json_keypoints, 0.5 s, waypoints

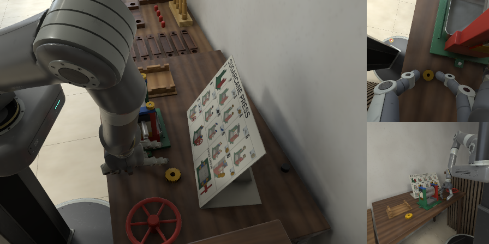R 297 123 25, -14 30 -94, 88 47 2, 37, tips 0 -31 175, 30 125 156, 0 29 178, -30 125 157. Base. Camera 532 -427 845, -6 68 -73, 100 9 0
{"arm": {"points": [313.3, 86.4, 138.3, 271.7, 109.2, 24.4, 322.1, 136.2, 25.8], "thumb": [0.0, -31.3, 175.3], "index": [30.3, 125.1, 156.4], "middle": [0.0, 29.3, 178.3], "ring": [-30.3, 124.8, 157.0]}, "base": [0.0, 0.0, 0.000]}

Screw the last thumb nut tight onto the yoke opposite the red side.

{"arm": {"points": [313.8, 87.2, 137.7, 279.7, 114.1, 24.0, 315.2, 133.1, 25.0], "thumb": [0.0, -23.0, 176.3], "index": [30.3, 124.5, 157.0], "middle": [0.0, 19.0, 178.3], "ring": [-30.3, 125.0, 156.8]}}
